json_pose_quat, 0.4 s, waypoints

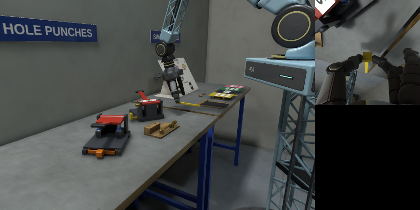R 400 -427 95, -24 7 -97, -23 -97 -2, 21, tips 0 -24 175, 30 106 171, 0 20 177, -30 105 171. Base. Camera 589 745 378, -6 -96 -26, -100 7 -1
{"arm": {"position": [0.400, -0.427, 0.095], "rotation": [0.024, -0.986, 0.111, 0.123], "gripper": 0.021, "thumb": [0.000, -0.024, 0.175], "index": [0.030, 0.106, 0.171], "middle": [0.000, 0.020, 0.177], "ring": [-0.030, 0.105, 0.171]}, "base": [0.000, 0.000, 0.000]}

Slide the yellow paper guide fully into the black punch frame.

{"arm": {"position": [0.417, -0.364, 0.126], "rotation": [0.022, -0.984, -0.173, 0.035], "gripper": 0.006, "thumb": [0.000, 0.002, 0.164], "index": [0.030, 0.099, 0.175], "middle": [0.000, -0.018, 0.157], "ring": [-0.030, 0.099, 0.175]}}
